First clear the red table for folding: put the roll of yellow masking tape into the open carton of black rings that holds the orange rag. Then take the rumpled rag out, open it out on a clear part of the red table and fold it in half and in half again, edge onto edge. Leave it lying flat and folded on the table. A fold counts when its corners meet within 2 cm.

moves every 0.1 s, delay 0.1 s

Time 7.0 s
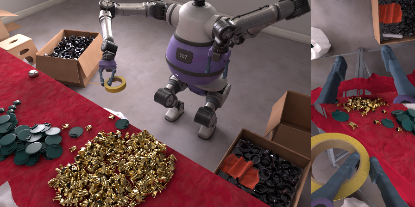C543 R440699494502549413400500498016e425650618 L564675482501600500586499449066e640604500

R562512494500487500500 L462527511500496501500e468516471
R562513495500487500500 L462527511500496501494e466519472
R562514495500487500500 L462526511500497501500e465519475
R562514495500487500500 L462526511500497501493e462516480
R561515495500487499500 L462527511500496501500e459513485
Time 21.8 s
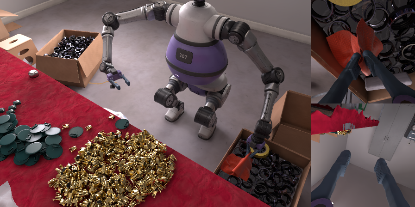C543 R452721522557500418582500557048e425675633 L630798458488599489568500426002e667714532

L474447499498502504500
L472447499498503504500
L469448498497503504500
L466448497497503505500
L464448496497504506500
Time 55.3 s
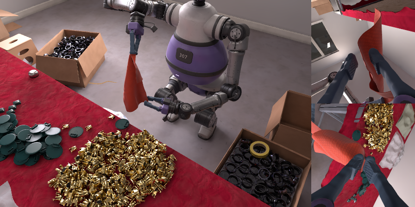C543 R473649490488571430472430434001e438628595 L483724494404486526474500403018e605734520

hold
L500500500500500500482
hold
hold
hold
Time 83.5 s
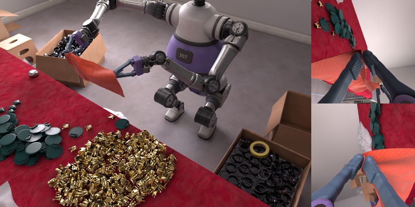C543 R382665515459521411545589500001e425644639 L448665472412507453494400496002e564702501

R460503468 L467503471
R461502466 L469502469
R463502465 L470502468
R468502467 L473503470
R473504470e518514438 L477505474
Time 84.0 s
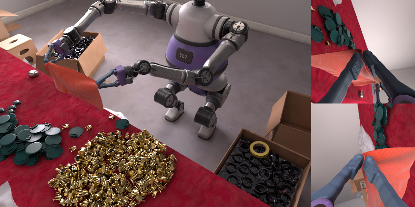C543 R361667497459521411545589500001e429640607 L430667456412507453494400496002e551685502

R480509476e516528448 L484511480
R487517483e515535461 L490518486
R495526494e504528485 L497525495
R503531503500501500500e492515512 L504529504
R509531515502501499500 L511531514501500497500
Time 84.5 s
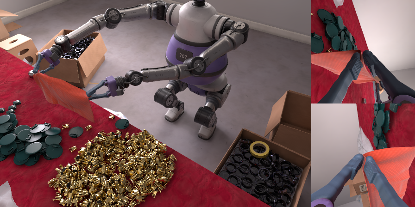C543 R354678489458521412545589500001e433654594 L424678449412507453494400496002e547682505

R516529521505500498500 L517530521503500494500
R521530526505499498500 L521532526503500493500
R523535529505499498500 L522537528503500494500
R522538529504499497500 L521541529503500494500
R522536528504499497500 L522540529503500494500
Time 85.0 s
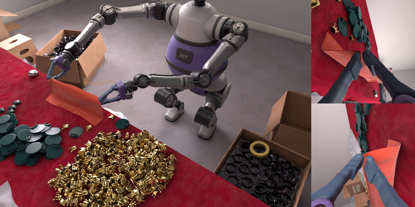C543 R363694501459529413548588506001e424657618 L434695461413518454484402491002e559704507

R521530526504500498500 L520534526503500494500
R518524524504500498500 L518527523503500495500
R515516520 L514518519
R511509514502500499500 L510509514e509513508
R506504508 L506503508500500499500e505507505
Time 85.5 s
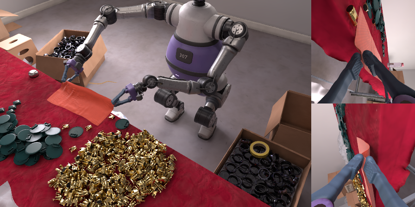C543 R373707514460535415551585512001e423663633 L444710474415527455476404487002e568716511

L503500503e502502502
R500501501
hold
hold
L500500500
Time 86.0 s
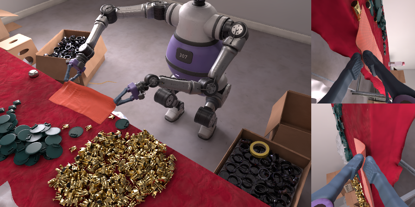C543 R374708516460536416551585512001e423663634 L445710476415528455476404487002e569716512

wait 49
R499492500499500501500 L498492499500500501500
R499483500498500501500 L497482498499500503500
R498474500497500501500 L495471496497501505500
R497467499496499502500 L493464494497501506500
R496466498495499502500 L491462492497500506500
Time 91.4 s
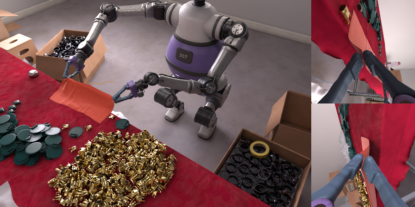C543 R373697515460531414549587509001e423658635 L443698474413521455482402490002e566713510

R495465498495500502500 L489463491496500506500
R493466498495500503500 L486464488496500506500
R492468498495500502500 L485466486497500506500
R492473497496500502500 L487472487498500505500
R493478495 L489478489499500503500
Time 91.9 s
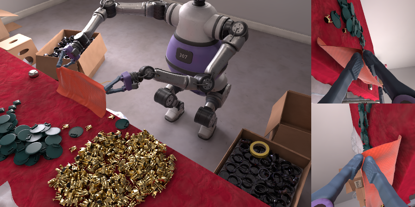C543 R370679514459522411545589501001e423653636 L436680467412509454492400496002e559703507

R495485495 L492485492
R496490497499501500500 L495491495
L497496498
hold
R500500500 L500500500
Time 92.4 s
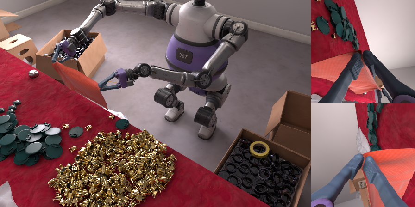C543 R368674513458521412545589500001e424650634 L433675465412508454493400496002e556698506

hold
hold
hold
hold
hold
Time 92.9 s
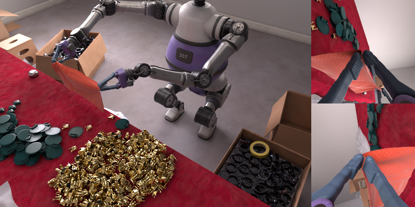C543 R368674513458521412545589500001e424649634 L433675465412508454493400496002e556698506

hold
hold
hold
hold
hold
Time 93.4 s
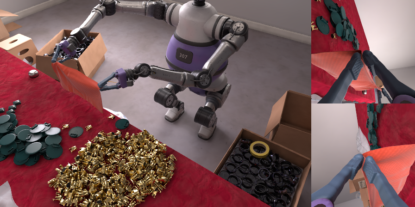C543 R368674513458521412545589500001e424649634 L433675465412508454493400496002e556698506

hold
hold
hold
hold
hold
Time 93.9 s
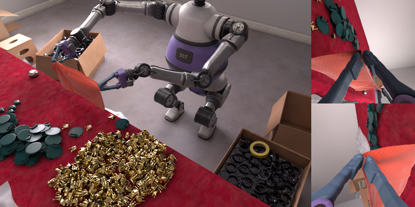C543 R368674513458521412545589500001e424649634 L433675465412508454493400496002e556698506

hold
hold
hold
hold
hold
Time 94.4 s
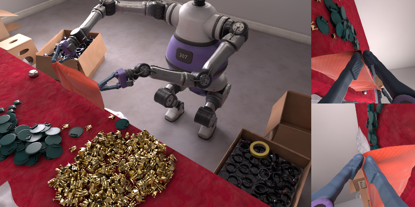C543 R368674513458521412545589500001e424649634 L433675465412508454493400496002e556698506

hold
hold
hold
hold
hold
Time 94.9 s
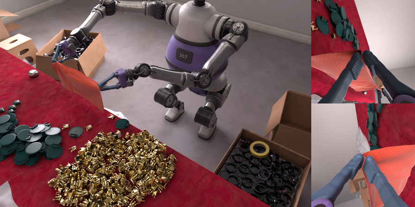C543 R368674513458521412545589500001e424649634 L433675465412508454493400496002e556698506

hold
hold
hold
hold
hold
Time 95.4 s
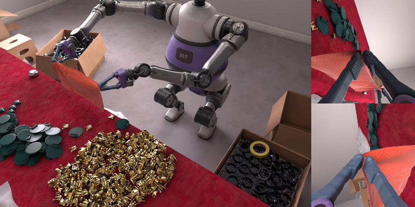C543 R368674513458521412545589500001e424649634 L433675465412508454493400496002e556698506

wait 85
R499505499 L500502500
R498510497 L500505500
R496513494 L498509498
R493515491 L496511494
R490516487 L492514489
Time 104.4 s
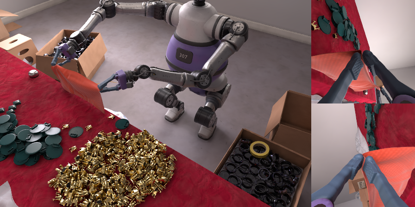C543 R366680510458521411545589500001e423654630 L432678463412508454493400496002e555698506

R488518485 L489516485
R488521484501500500500 L488520483
R487523483502500499500 L487523483500500499500
R488523485503500498500 L489525485501500497500
R491521488504500498500 L491524489502500496500
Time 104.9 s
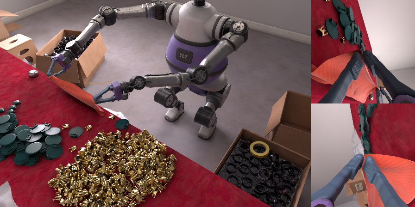C543 R359692501459524412546589502001e425659615 L425690455412509454492400496002e549691508

R495518493504501498500 L494522493503500495500
R497514497504501499500 L497519497503500494500
R499508500 L500511499
R500502500 L500503500
hold
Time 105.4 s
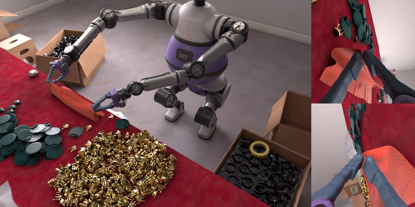C543 R358698499459529413548588506001e427659608 L424698453413517454485401492002e546686509

hold
hold
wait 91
R501492501498500500500 L501491502499500502500
R503483503497500501500 L503482505498500504500
R506475508496500502500 L508474509497499505500
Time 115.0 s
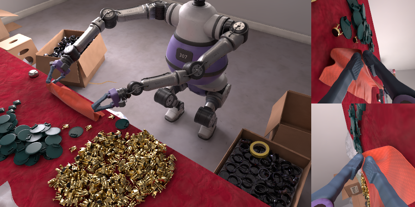C543 R358696500459527413548588505001e426658611 L424695453412515454487401493002e548688508

R510471513495499502500 L512469514497499506500
R513470517496499502500 L516468520498500504500
R515472519 L518471522499500502500
R514477517 L516477521
R511484514 L513483517e508512501
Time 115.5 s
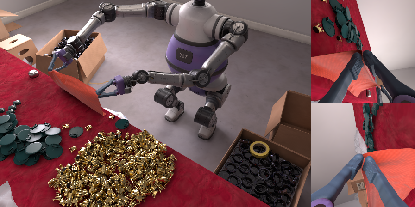C543 R365680508458521411545589500001e423653628 L432679463412507453494400497002e556699506

R508490510 L508490512
R505494506 L505494507
R502497502 L502497504
hold
L500500500
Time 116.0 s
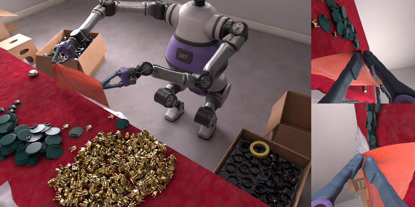C543 R368676512459521411545589500001e424650633 L435675468412507453493400497002e557702507

hold
hold
hold
hold
hold
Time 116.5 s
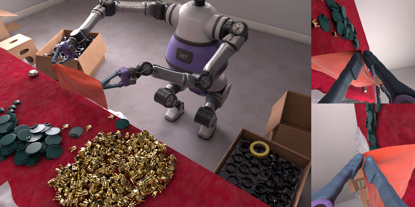C543 R368676512459521411545589500001e424650632 L436675468412507453494400497002e557702507

hold
hold
hold
hold
hold
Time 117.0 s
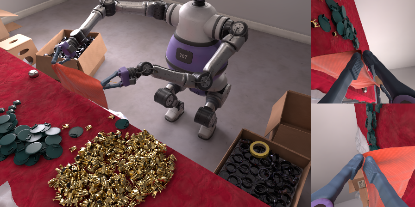C543 R368676512459521411545589500001e424650632 L436675468412507453494400497002e557702507

hold
hold
hold
hold
hold
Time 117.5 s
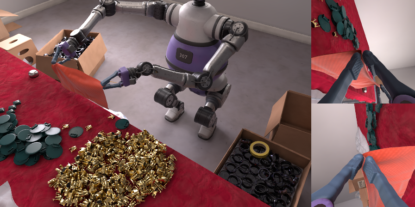C543 R368676512459521411545589500001e424650632 L436675468412507453494400497002e557702507

hold
hold
hold
hold
hold
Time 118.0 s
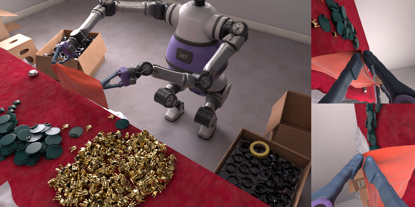C543 R368676512459521411545589500001e424650632 L436675468412507453494400497002e557702507

hold
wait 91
R500501501 L497500497
R499502501 L495501494
R499504500 L494503493
R499506498 L494505492
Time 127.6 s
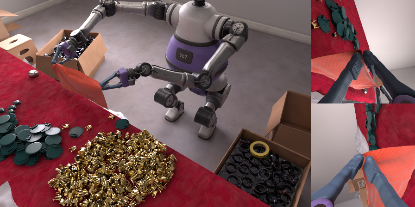C543 R367677512459521411545589500001e423651633 L434676466412507453494400497002e556700506

R496509495 L493509491
R493512492 L492512489
R490515488 L490516486
R488517485 L488519484
R487520484 L487521483
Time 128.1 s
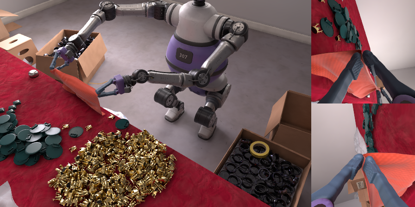C543 R362685506459521411545589500001e424656625 L428684458412507453494400497002e552696508

R488521484501501499500 L487521483501500498500
R489521485503501498500 L488522486502500497500
R491520487504500498500 L491521488502500496500
R493517492504500499500 L495518492502500496500
R496513496504500499500 L498515496502500496500
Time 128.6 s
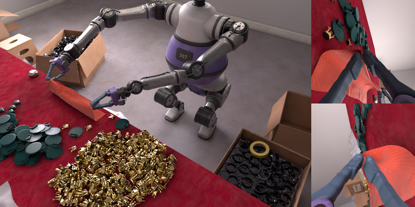C543 R357696499459527413547588505001e427659609 L423695451413514454488401493002e544684510

R498507498503500499500 L499509498501500497500
hold
hold
hold
hold
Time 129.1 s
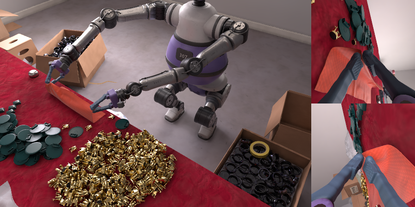C543 R357697499460529413548587507001e427658607 L423697451413515454486401493002e543682511

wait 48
R501501501 L501500500
R506503505501500499500 L504502501502500497500
R510506509503500498500 L509506505503500494500
R514509512505500498500 L512512510504500492500
R517513513505500498500 L514518511505500491500
